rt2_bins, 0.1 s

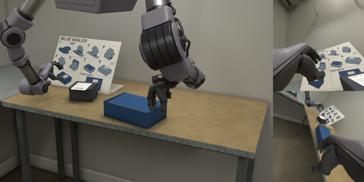R 120 -187 957, 0 0 -100, 34 94 0, 52, tips 15 14 124, 24 81 125, 5 80 126, -11 40 66, -27 38 59. L 192 548 931, 91 15 -40, -31 -41 -86, 35, tips 15 -22 125, 23 -72 125, 5 -72 126, -11 -40 66, -27 -38 59. Base. Camera -754 -943 1415, 67 67 -32, 71 -71 1

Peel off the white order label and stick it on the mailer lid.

0 128 128 128 128 128 128 118 128 128 128 128 128 128 128 128 128 128 128 128 128 128 128 128 128 128 128 128 128 164 128 128 128 128 128 128 128 128 128 128 128 128 128 128 128 131 108 132
